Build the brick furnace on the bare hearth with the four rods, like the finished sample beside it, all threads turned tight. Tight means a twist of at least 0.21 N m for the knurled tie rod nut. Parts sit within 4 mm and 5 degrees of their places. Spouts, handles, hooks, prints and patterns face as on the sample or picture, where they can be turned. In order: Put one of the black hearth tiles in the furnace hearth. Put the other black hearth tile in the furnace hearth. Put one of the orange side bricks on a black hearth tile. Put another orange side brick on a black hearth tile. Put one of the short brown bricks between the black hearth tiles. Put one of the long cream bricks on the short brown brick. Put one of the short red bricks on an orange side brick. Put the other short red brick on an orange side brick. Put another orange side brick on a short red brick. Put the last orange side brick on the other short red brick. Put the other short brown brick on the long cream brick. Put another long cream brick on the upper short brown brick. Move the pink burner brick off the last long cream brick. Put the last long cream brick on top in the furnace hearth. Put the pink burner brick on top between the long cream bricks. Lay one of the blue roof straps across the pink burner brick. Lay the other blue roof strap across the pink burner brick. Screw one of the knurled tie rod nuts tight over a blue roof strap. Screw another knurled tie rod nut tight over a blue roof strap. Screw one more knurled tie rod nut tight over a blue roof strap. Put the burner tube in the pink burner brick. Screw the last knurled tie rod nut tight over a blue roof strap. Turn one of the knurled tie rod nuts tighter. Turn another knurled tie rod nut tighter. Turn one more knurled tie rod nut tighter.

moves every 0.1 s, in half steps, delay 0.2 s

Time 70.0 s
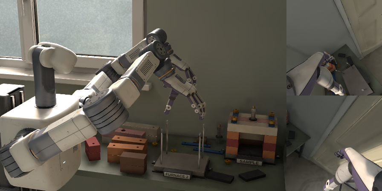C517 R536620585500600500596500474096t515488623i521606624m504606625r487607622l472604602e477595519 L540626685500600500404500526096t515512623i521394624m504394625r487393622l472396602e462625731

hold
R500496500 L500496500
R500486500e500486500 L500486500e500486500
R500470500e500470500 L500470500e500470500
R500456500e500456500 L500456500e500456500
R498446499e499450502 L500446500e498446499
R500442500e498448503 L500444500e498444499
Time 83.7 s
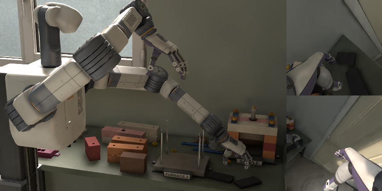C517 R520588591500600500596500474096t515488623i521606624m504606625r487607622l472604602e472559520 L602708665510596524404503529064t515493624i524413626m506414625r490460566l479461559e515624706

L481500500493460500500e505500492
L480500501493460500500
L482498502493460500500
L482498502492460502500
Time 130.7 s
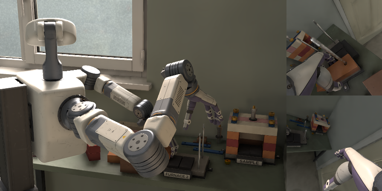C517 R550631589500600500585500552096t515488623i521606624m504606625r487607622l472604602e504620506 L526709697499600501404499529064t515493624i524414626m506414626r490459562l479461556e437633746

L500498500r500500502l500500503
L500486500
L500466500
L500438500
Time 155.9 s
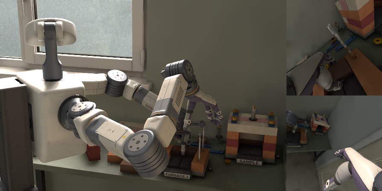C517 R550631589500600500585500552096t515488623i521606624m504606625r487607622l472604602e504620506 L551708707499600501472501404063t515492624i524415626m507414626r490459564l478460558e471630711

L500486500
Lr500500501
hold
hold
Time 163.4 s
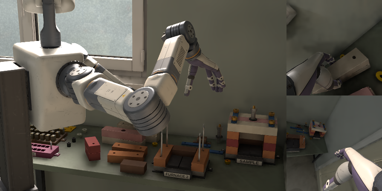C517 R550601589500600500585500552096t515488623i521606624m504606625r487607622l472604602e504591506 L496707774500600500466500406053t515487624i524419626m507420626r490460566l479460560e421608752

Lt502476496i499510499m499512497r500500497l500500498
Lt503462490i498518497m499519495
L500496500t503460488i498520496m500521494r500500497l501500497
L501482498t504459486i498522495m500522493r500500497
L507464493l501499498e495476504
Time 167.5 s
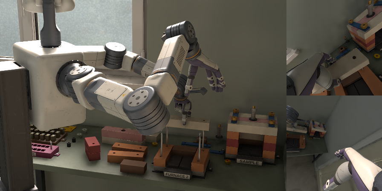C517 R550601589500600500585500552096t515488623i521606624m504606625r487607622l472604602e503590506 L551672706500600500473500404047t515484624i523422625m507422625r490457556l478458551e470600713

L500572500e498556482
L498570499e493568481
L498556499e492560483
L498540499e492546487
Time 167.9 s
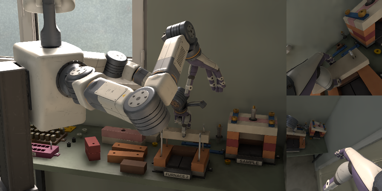C517 R550601589500600500585500552096t515488623i521606624m504606625r487607622l472604602e504591506 L551689707500600500473500404047t515484624i523422625m507422625r490457556l478458551e470610709

L500524500e494532491
L500518500
L500508500
hold
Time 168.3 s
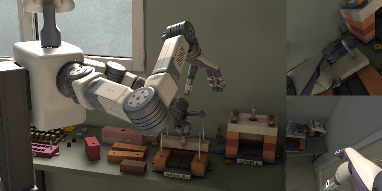C517 R550601589500600500585500552096t515488623i521606624m504606625r487607622l472604602e504591506 L551698706500600500473500404047t515484624i523422625m507422625r490457556l478458551e469620706

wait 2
L500500500t502468492i499516497m499517496
Lt500489498i500506499m500506499
Lt500501500i500499500m500499500e494508501
Lt500503500i500497500m500497500
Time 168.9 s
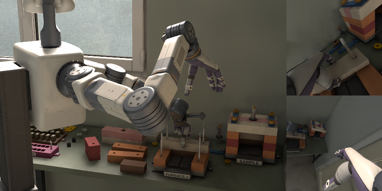C517 R550601589500600500585500552096t515488623i521606624m504606625r487607622l472604602e504591506 L551700707500600500473500404048t515484624i524422625m507421625r490457556l478458551e469622706

Lt500504500i499495500m500495500
Lt500511500i500488500m500488500r500502504l501502503
Lt500509500i500493500m500493500r500501504l500501503
L500500500t500504500i500498500m499498500r500502507l501502505
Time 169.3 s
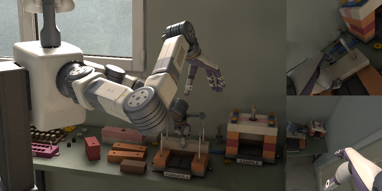C517 R550601589500600500585500552096t515488623i521606624m504606625r487607622l472604602e504591506 L551699706500600500473500404057t515489624i523417625m507417625r490457556l478458551e468623706

Ll500501503
L500498500t500498500r500500504
L500494500r500500502l500500502e495506504
L500476500r500500502e492504512
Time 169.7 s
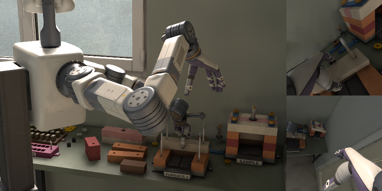C517 R550601589500600500585500552096t515488623i521606624m504606625r487607622l472604602e504591506 L551700706500600500473500404068t515495624i523412626m506412626r490460563l478461556e468623706

L498456499r500500502e490500519
L497424501l501500501e494476532
L492406502500502500500r500500501l501500501e490458544
L467402507500510500500e473452573
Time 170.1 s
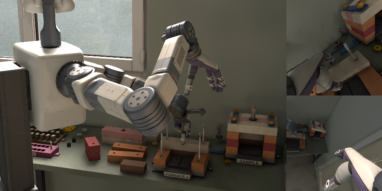C517 R550601589500600500585500552096t515488623i521606624m504606625r487607622l472604602e504591506 L551693706500600500473500404067t515494624i523413626m506413626r490460565l478461558e467623708

L436418510500518500500l500500501
L409436515499522502500
L395452517499526502500
L388472518499528502500e408480593
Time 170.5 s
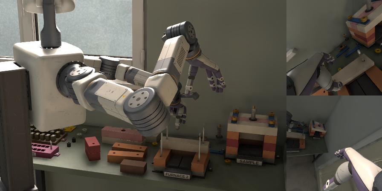C517 R550601588500600500585500552096t515488623i521606624m504606625r487607622l472604602e504591506 L542675708501600500465501406066t515494624i523413626m506413626r490460566l479461559e462615721

L384490517499530502500e402484584
L385510515499530502500e397492573
L385526515499530502500e395500562
L386534516499528502500
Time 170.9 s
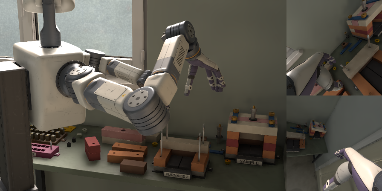C517 R550601589500600500585500552096t515488623i521606624m504606625r487607622l472604602e504591506 L520670711501600500448500415066t515494624i523413626m506413626r490460566l478461559e444611740

L388534518499528502500
L389534516499528502500
L389536516499528502500
L386536516500528500500e376488521
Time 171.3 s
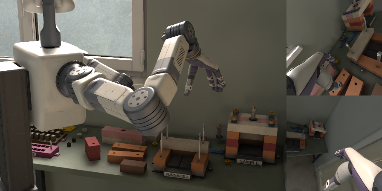C517 R550601589500600500585500552096t515488623i521606624m504606625r487607622l472604602e504591506 L498676714500600500432500427066t515494624i523413626m506413626r490460566l478461560e422611751

L388536518500528500500
L388534518499530502500
L389534516499530502500
L389534516500528500500
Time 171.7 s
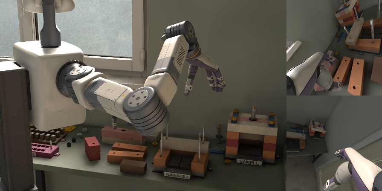C517 R550601589500600500585500552096t515488623i521606624m504606625r487607622l472604602e504591506 L475684718500600500419500442066t515494624i523413626m506413626r490460566l478461560e398610755

L389534516500528500500
L392534515500526500500
L403532513500524500500
L434532509500516500500
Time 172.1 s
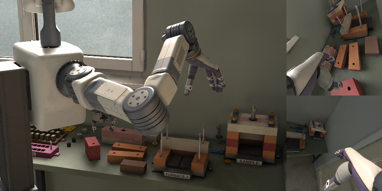C517 R550601589500600500585500552096t515488623i521606624m504606625r487607622l472604602e503591506 L453690721500600500409500459066t515494624i523413626m506413626r490460566l478461560e371605752

L467532507499510502500
L491522503
hold
hold
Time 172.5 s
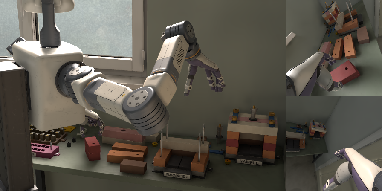C517 R549601589500600500585500552096t515488623i521606624m504606625r487607622l472604602e504591506 L441696722500600500405500468066t515494624i523413626m506413626r490460566l478461560e358600748

hold
hold
L500500500
L500508500
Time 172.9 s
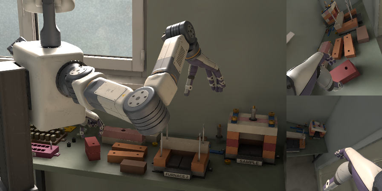C517 R550601589500600500585500552096t515488623i521606624m504606625r487607622l472604602e504591506 L441697723499600500405499469066t515494624i523413626m506413626r490460566l478461560e358601748

L501522498501498498500
L501532498
L500534500
L502532501
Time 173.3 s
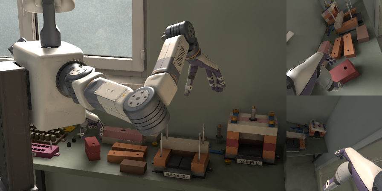C517 R550601589500600500585500552096t515488623i521606624m504606625r487607622l472604602e504591506 L441700722500600500405500468066t515494624i523413626m506413626r490460566l478461560e359601748

L500530500
L501522498
hold
hold
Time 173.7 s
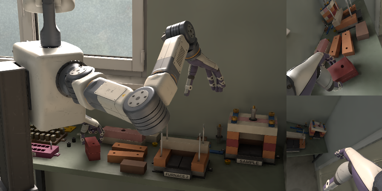C517 R550601589500600500585500552096t515488623i521606624m504606625r487607622l472604602e504591506 L441706722500600500405500468066t515494624i523413626m506413626r490460566l478461560e363605750

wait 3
Lt500495500i500504500m500505500
hold
Lt500495500i500504500m500505500
Lt500495500i500504500m500505500
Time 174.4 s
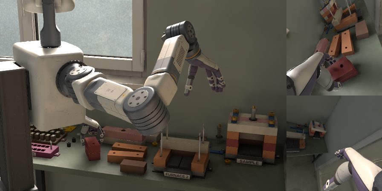C517 R550601589500600500585500552096t515488623i521606624m504606625r487607622l472604602e504591506 L441707722500600500405500468066t515494624i523413626m506413626r490460566l478461560e364606750

Li500505500m500505500
Lt500496500i500505500m500505500
Lt500501500i500505500m500500499
Lt500499500i500501500m500501500
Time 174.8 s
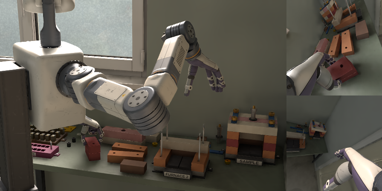C517 R550601589500600500585500552096t515488623i521606624m504606625r487607622l472604602e504591506 L441707722500600500405500468053t515487624i523419626m506420626r490460566l478461560e364606750

Lt501483498i500507499m500508498r500500499l501500499
Lt502467493i499514497m500516496r500500497l501500497
Lt504458487i498520495m500520493
Li498520496r500500497l501500497
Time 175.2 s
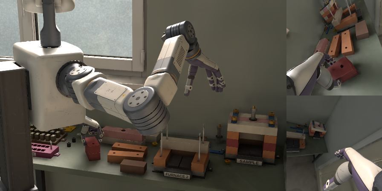C517 R550601589500600500585500552096t515488623i521606624m504606625r487607622l472604602e504591506 L441707722500600500405500468049t515486624i524422625m506422625r490460566l479461559e364606750

L502490501t504459486i498522495m499522493r500500497l501500498
L506472499500502500500l500500498
L522454493500504500500r500500497l500500498
L544446484500510500500
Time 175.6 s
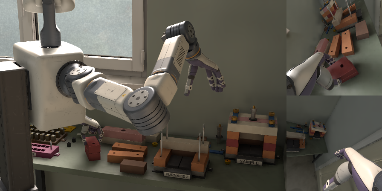C517 R550601589500600500585500552096t515488623i521606624m504606625r487607622l472604602e504591506 L442706722500600500405500468047t515485624i524422625m506422625r490460562l479460555e364606750

L569444476500514500500t503459487r500499497l500499498e538498515
L587446469500518500500e561502523
L598446467500520500500e580506524
L600448465500520500500r500499498l500499498e588504522
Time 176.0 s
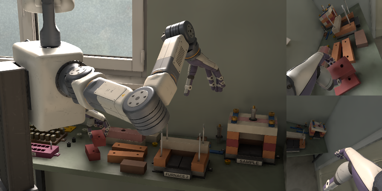C517 R549601589500600500585500552096t515488623i521606624m504606625r487607622l472604602e504591506 L449697720500600500404500474047t515485624i523422625m506422625r490460559l479460553e365604751

L598448467500520500500e592496520
L597448465500520500500e596490515
L597448465500520500500r500499499e599484510
L598448464499520497500e598480504
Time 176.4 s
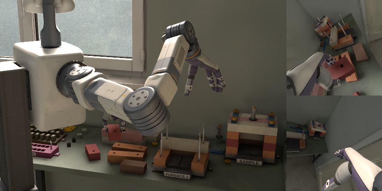C517 R550601589500600500585500552096t515488623i521606624m504606625r487607622l472604602e504591506 L471685712500600500401500489048t515485624i523422625m506422625r490458556l478459551e383604755

L598448467499518497500
L598446467500518500500
L597448465500520500500
L597448465500520500500
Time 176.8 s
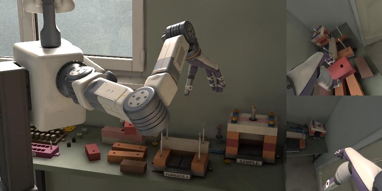C517 R550601589500600500585500552096t515488623i521606624m504606625r487607622l472604602e504591506 L491675705500600500400500502048t515485624i523422625m506422625r490458556l478459551e402601756

Re498500499 L598450467500520500500e593462475
L600450465500520500500e588458472
L591460467499518497500
L576478471499516497500
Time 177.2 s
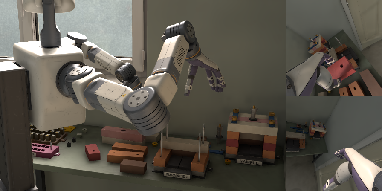C517 R550601589500600500585500552096t515488623i521606624m504606625r487607622l472604602e504591506 L510665698499600500401499516048t515485624i523422625m506422625r490458556l478459551e421594753

L555500481500512500500
L529520493500506500500
L508524498
hold
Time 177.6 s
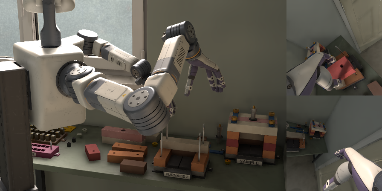C517 R550601589500600500585500552096t515488623i521606624m504606625r487607622l472604602e503591506 L525662693500600500404500526048t515485624i523422625m506422625r490458556l478459551e436591747

L498504499
hold
hold
L501504498
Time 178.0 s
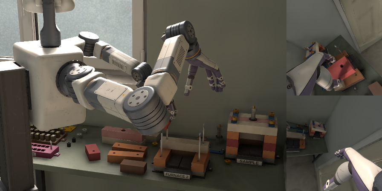C517 R550601589500600500585500552096t515488623i521606624m504606625r487607622l472604602e504591506 L525665693500600500404500526048t515485624i523422625m506422625r490458556l478459551e437593746

L502508501499502502500
L502514501
L500514500
L500520500
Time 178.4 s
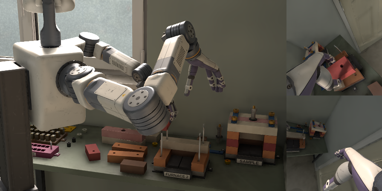C517 R550601589500600500585500552096t515488623i521606624m504606625r487607622l472604602e503591506 L525666693500600500404500527048t515485624i523422625m506422625r490458556l478459551e437593746

L500528500
L500546500e509522494
L498562499e514532490
L498574499e511540490
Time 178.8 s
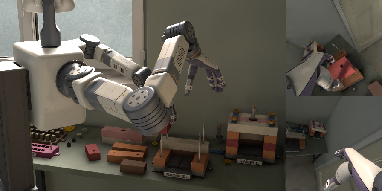C517 R550601589500600500585500552096t515488623i521606624m504606625r487607622l472604602e503591506 L525671693499600499404500527048t515485624i523422625m506422625r490458556l478459551e438596746

L498578499
L501576498
L501574498
L498564499
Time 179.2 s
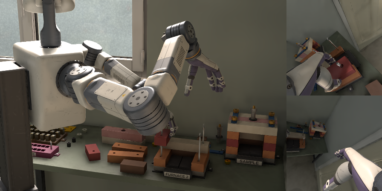C517 R550601589500600500585500552096t515488623i521606624m504606625r487607622l472604602e504591506 L525686693499600500404499527048t515485624i523422625m506422625r490458556l478459551e440603744

L498548499
L500530500
L500520500
L500510500
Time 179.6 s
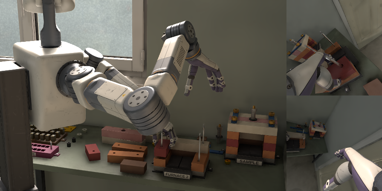C517 R550601589500600500585500552096t515488623i521606624m504606625r487607622l472604602e504591506 L525698693499600499404500527048t515485624i523422625m506422625r490458556l478459551e441612742

hold
hold
L500500500502500501500t502468492i499516497m500517496
Lt500489499i500506500m500506499
Lt500501500i500499500m500499500
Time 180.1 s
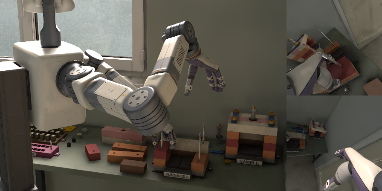C517 R550601589500600500585500552096t515488623i521606624m504606625r487607622l472604602e504591506 L525700693500600499404500527048t515485624i523422625m506422625r490458556l478459551e441614741

Lt500503500i500497500m500497500
Lt500504500i500495500m500495500
Lt500511499i500488500m500488500r500500503l500500503
Lt500508500i500492500m500492500r500501504l500501503
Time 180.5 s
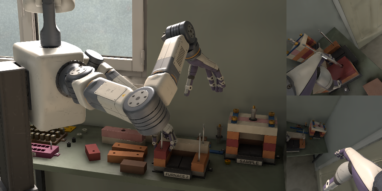C517 R550601589500600500585500552096t515488623i521606624m504606625r487607622l472604602e504591506 L525700693499600500404499527053t515488624i524420625m506420625r490458556l478459551e441614741

Lt501504500i500497500m500497500r500502507l501502506
L500498500t501499500r500500504l500501503
Lt500498500r500500504
L500494500t500498500l500500502
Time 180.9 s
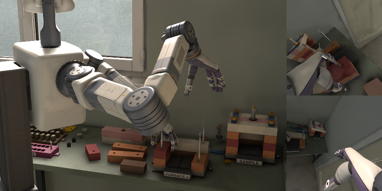C517 R550601589500600500585500552096t515488623i521606624m504606625r487607622l472604602e504591506 L525700693499600500404499527069t515496624i524412626m506412625r490459562l478460556e441614741

L500478500e502482504
L500454500r500500502e498464511
L497426501l501500502e492450516
L488410504500498500500r500501501e481446521
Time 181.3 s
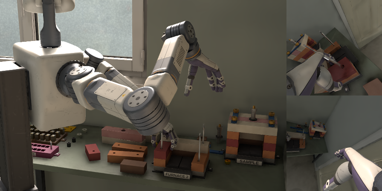C517 R550601589500600500585500552096t515488623i521606624m504606625r487607622l472604602e504591506 L525698693499600500404499527067t515494624i524412626m506412625r490459564l478460558e441612741

L460424514500492500500e459456530
L428450527500486500500
L403482535500480500500
L395506536500478500500
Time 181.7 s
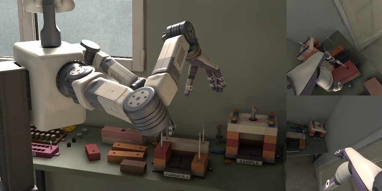C517 R550601589500600500585500552096t515488623i521606624m504606625r487607622l472604602e503591506 L520682695499600500403499524067t515494624i524412626m506412625r490460566l479460559e437603746

L391524539499478502500
L395530536499478502500
L398536536500478500500e398518517
L395538536500478500500
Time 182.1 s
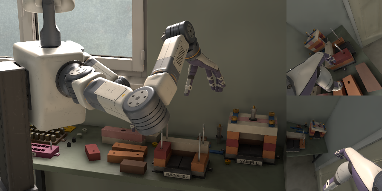C517 R550601589500600500585500552096t515488623i521606624m504606625r487607622l472604602e504591506 L499683702500600500400500509067t515494624i524412626m506412625r490460566l479460559e417605753

L394540538500480500500
L394540538500480500500
L395538536500480500500
L395538536499478502500
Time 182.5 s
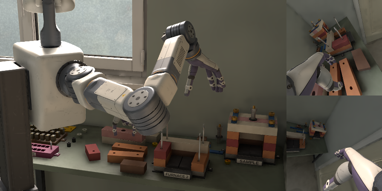C517 R550601589500600500585500552096t515488623i521606624m504606625r487607622l472604602e503591506 L481689709500600500400500496067t515494624i524412626m506412625r490460566l479460559e396609756

L398538536499478502500
L397538537502478501500
L400536535502480501500
L407536532500482500500
